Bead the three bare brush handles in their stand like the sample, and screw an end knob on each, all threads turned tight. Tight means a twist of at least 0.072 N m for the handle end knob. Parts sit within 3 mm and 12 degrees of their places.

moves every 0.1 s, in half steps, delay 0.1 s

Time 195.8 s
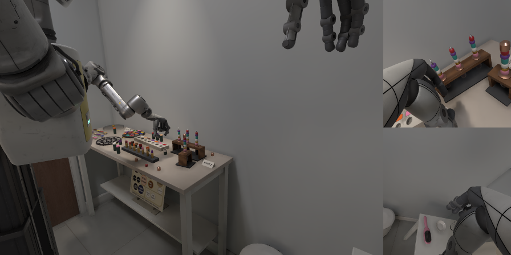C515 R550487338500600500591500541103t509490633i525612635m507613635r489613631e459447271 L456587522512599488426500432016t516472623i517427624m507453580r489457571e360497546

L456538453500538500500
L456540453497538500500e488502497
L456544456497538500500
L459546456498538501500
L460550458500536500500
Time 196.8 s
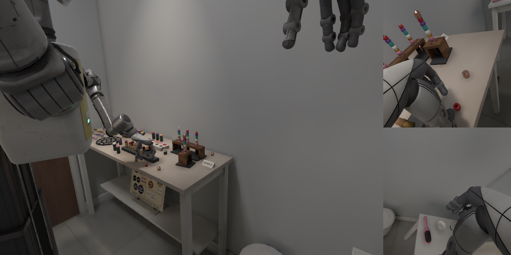C515 R550487338500600500591500541103t509490633i525612635m507613635r489613631e459446271 L436612501503599483401500485016t516472623i517427624m507453580r489457571e353508544

hold
hold
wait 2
L500500500
hold
hold
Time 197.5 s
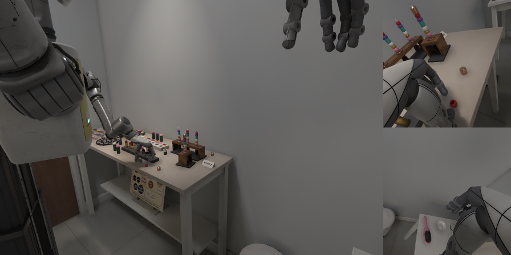C515 R550487338500600500591500541103t509490633i525612635m507613635r489613631e459446271 L435614500502598483401500484016t516472623i517427624m507453580r489457571e353510544

L499498498
hold
L499500498
L500514497
L502526496t500497500i500503500
L504532495t500497499i500503499
L504528495t501494498i501506498m500500498r500500498
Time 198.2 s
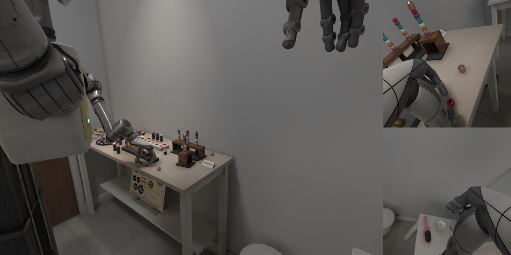C515 R550487338500600500591500541103t509490633i525612635m507613635r489613631e459446271 L436618500502598483401500484014t516471623i518428624m507453580r489457571e353513543

L500516497t500499500i500501500m500500501r500500501
L499504498t500497499i500503499m500500499r500500499
Lt500497500i500503500m500500497r500500497
Lr500500497
Lt500497500i500503500m500500497r500500497
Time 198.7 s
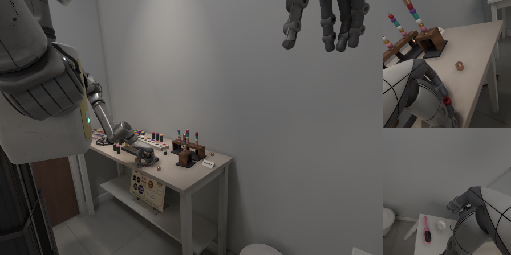C515 R550487338500600500591500541103t509490633i525612635m507613635r489613631e459446271 L437621499503598483401500484007t517466621i518433622m507453577r489456568e354517543

Lt500497500i500503500m500500497r500500497
L497500500m500500497
L497498500t500498500i500503500m500500497r500500497
Lt500497500m500500497r500499497e505496504
Li500503499m500499497
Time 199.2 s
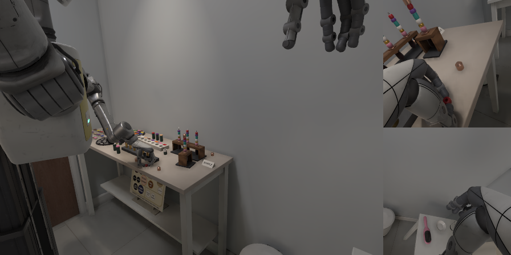C515 R550487338500600500591500541103t509490633i525612635m507613635r489613631e459446271 L437621499502598483401500484003t517464621i519435622m507453572r489456564e354517543

Lt500497499r500499499
Lt500497499i500503499m500499499r500498499
L499496498t500499500i500501500r500499500
L499486498m500500502r500500501
L500472500499498498500r500501502
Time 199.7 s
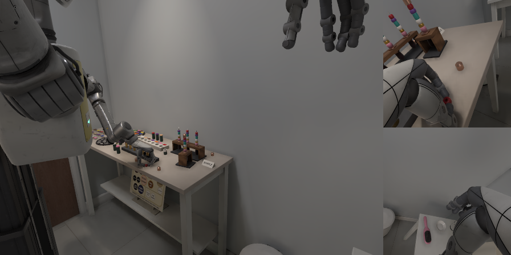C515 R550487338500600500591500541103t509490633i525612635m507613635r489613631e460447271 L437620499502598483401500484004t517463622i519435623m507452570r489454562e355517543

L505452506499494498500t500498500i500502500m500500503r500501502
L511436514500490500500
L525426529502488499500r500500501
L534422542500486500500t500498499i501503499
L543426553500484500500t500497499
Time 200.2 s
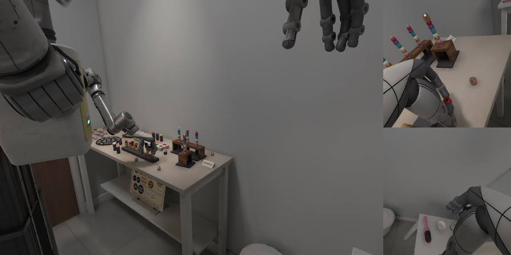C515 R550487338500600500591500541103t509490633i525612635m507613635r489613631e459447271 L441605504505598483403500477003t517463622i518435624m507452573r489455565e354506544

L549432558500484500500
L553438563500484500500i500503499
L555444566502484499500
L557448568502484499500e528470504
L559452568502484499500e529480505
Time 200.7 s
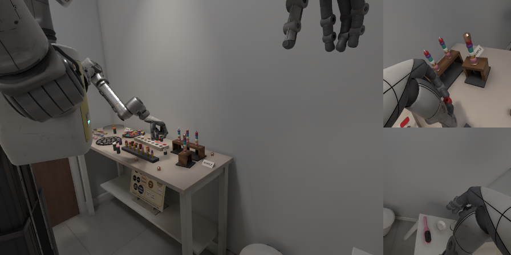C515 R550487338500600500591500541103t509490633i525612635m507613635r489613631e459447271 L455589520507598483407500463003t517463622i519435624m507452573r489455565e357493545

L562456571502484499500
L562460571501484502500i501504498
L563464573503484500500t500496499m500500499r500500499
L559470571502486499500t500496499i501505498
L550484562502492499500t500496499m500500498r500499498
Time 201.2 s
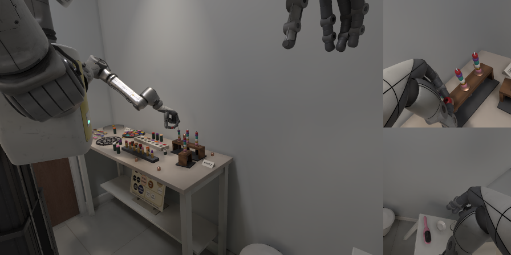C515 R550487338500600500591500541103t509490633i525612635m507613635r489613631e459447271 L472578540508598484413499450003t517463622i519436623m507452573r489455564e365489546

L541496547t500496499m500500498
L522500526t500496499
Lm500500499r500500499
Li500504499
Lt500498499i500502499m500500501r500500501
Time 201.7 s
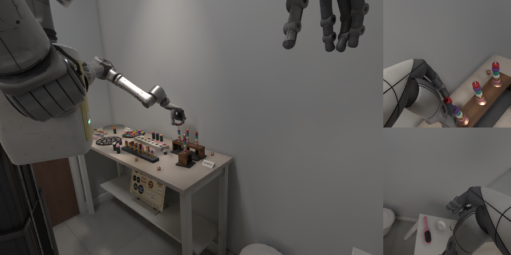C515 R550487339500600500591500541103t509490633i525612635m507613635r489613631e459447270 L479577548509598485414500448003t517463622i519436623m507452570r489454562e371491548

Lm500500502r500501502
hold
L500504500m500500502
L500510500
L500514500
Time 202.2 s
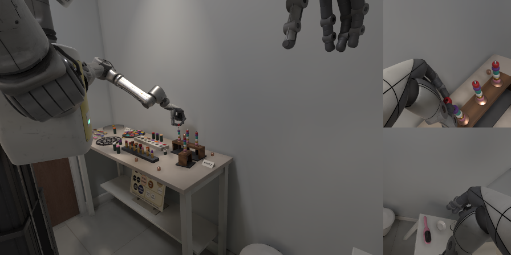C515 R550487338500600500591500541103t509490633i525612635m507613635r489613631e459447271 L479578548509598485414500448003t517463622i519436623m507452573r489455564e371491548

L500514500
L497520500
L497526500
L499524498t500499500i500502500
L499512498500498500500t500499500i500501500
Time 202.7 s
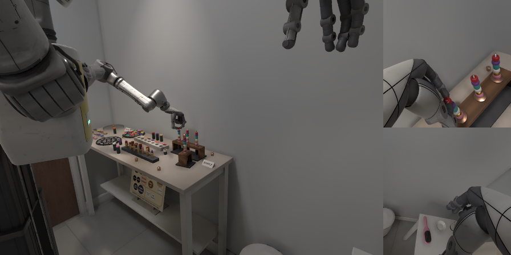C515 R550486338500600500591500541103t509490633i525612635m507613635r489613631e459447271 L479584548509598485414500448003t517463622i519436623m507452573r489455564e373495548

Lt500501500i500499500
hold
Lt500501500i500498500
Lt500502500
Lt499505500i499495500
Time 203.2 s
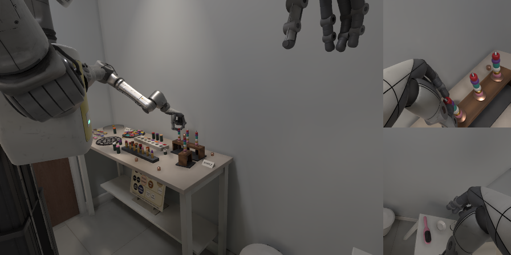C515 R550487338500600500591500541103t509490633i525612635m507613635r489613631e459447271 L479585548509598485415500447005t517465622i519434624m507452573r489455564e373496548

Lt499507500i499493500m500501503r500501503
Lm500501505r500501505
Lm500500505r500501506
L499486498m500500504e503484500
L499464498
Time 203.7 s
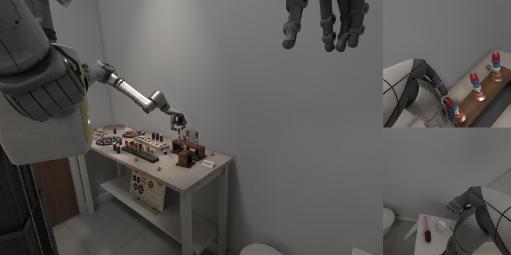C515 R550487338500600500591500541103t509490633i525612635m507613635r489613631e459447271 L479585548509598485415500447016t516472622i518427624m507453578r489457570e373496548

L499450498r500500501
L496448498
L497460500
L499480498
L499494498
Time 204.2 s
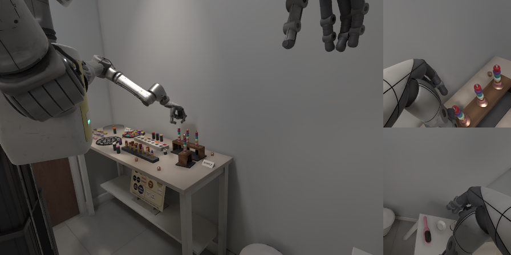C515 R550486338500600500591500541103t509490633i525612635m507613635r489613631e459447270 L479574548509598485415500447016t516472622i518427624m507453580r489457571e371489548

hold
hold
Lt500501501i500498502m500500501
Lt498507507i500490508m499499513
Lt496520512i502476512m498490534
Lt494532510i506468509m499459550
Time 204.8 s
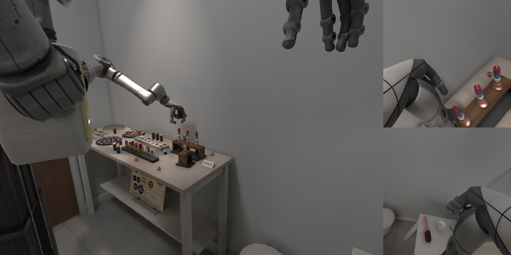C515 R550487338500600500591500541103t509490633i525612635m507613635r489613631e459447270 L479574548509598485415500447019t516474624i517423627m507454583r489457571e371489547

Lt495529504i505473502m500443541
Li506487499m502452519
Lt499508498i504496499m502472502
Lm501486499
hold
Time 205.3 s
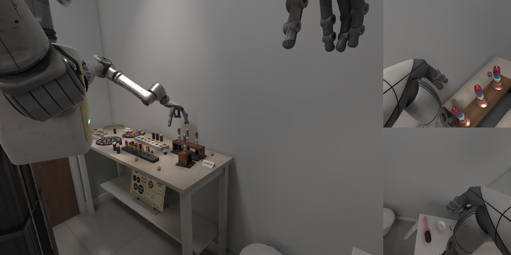C515 R550487338500600500591500541103t509490633i525612635m507613635r489613631e459447270 L479574548509598485415500447100t509508634i525389635m507395635r489457571e371489547

hold
L512490493502490499500t501494501i500503501m500507501
L530482487503478500500t501491501i500507501m500511501
L545482480502470503500t502489500i500510500m500512500
L555486476502466503500t502489500i500510500m500511500
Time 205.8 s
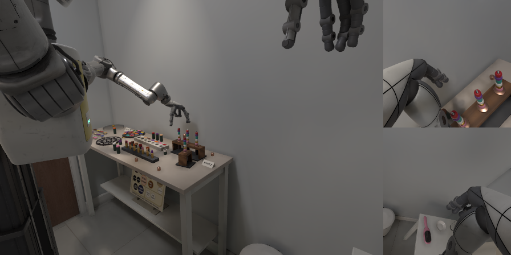C515 R550486338500600500591500541103t509490633i525612635m507613635r489613631e459447270 L482572547510599487419500441096t510504634i526391636m507394636r489457571e374490548

L558490474505464504500t502490500i500509499m500510500
L558494474505464504500t502490500i500509500m500511500
L558500474504464505500t502489500i500510500m500511500
L559504475502464503500t502489500i500510500m500511500e598528490
L558510474502466503500t502489500i500511500m500511500
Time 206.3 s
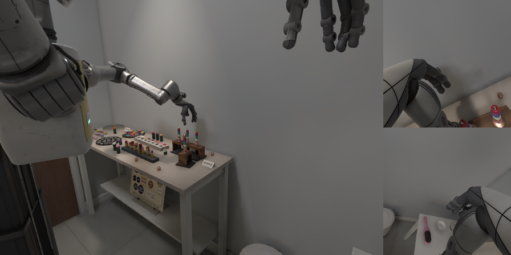C515 R550487338500600500591500541103t509490633i525612635m507613635r489613631e459447270 L498570541510599492443500418063t512488634i526407636m507411636r489457571e394498549

L559514475504466505500t501491501i500511500m500511500
L556520475504464505500t501491501i500511500m500506500
L553524477504464505500t500498500i500505500m500505500
L550532480501464504500t501497500i500505500
L548536481501464504500t500497499i500502499m500502499
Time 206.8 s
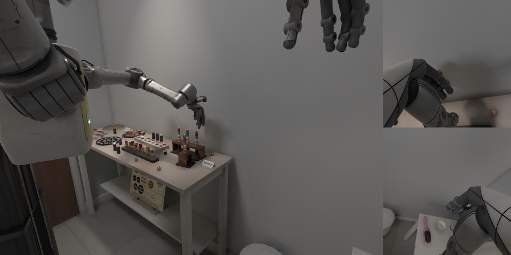C515 R550487338500600500591500541103t509490633i525612635m507613635r489613631e459447270 L513575535508600497472500404034t514474635i526424636m507425636r489457571e419506543

L542542483502464503500t501493499i500503499m500502499r500500498e586534452
L538546484502464503500t500498500i500501500m500501500r500500501
L532550486501464504500t500498499i500501500m500502500r500500499
L526554488501464504500t500502500m500499500r500500501
L521558491501466504500m500499500
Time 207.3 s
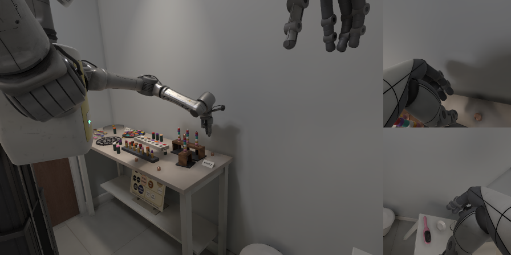C515 R550487338500600500591500541103t509490633i525612635m507613635r489613631e459447270 L525587531504600500506499400027t515470634i526426635m507428635r489457571e440516530

L516558495501466504500
L512558496500470503500i500500501
L508558497498476501500
L503558498500486500500e527532457
L500550500
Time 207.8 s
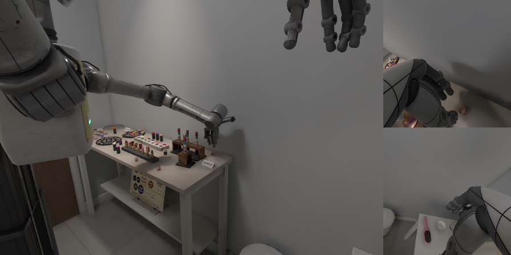C515 R550487338500600500591500541103t509490633i525612635m507613635r489613631e459447270 L530603529500600499534499406029t515472634i526427636m507427635r489457571e452528516

L498528501
hold
hold
L497498500
L497502500
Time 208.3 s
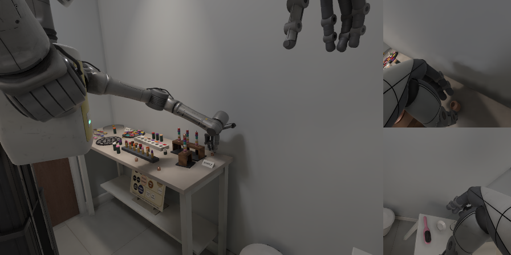C515 R550487338500600500591500541103t509490633i525612635m507613635r489613631e459447270 L530610529500600500536500407029t515472634i526427636m507427635r489457571e454531512

L497512502
L495524504i500502499m500501500
L494530505
L494528505t500495499i500504499m500502499r500500498
L495516504t500498500i500501500m500502500r499500500
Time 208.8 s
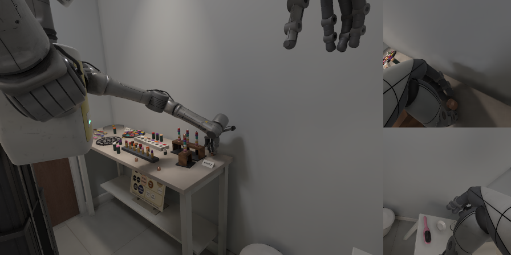C515 R550487338500600500591500541103t509490633i525612635m507613635r489613631e459447270 L530615530500600500536500407027t515472634i526429635m507428635r489457571e454534511

Lm500501500r499500500
Lt500497500i500501500m500502500r500499498
Lt500500501i500501501m500502501r501500501
Lt500497501i500503501m500504501
Lt500497500i500504500m500504500
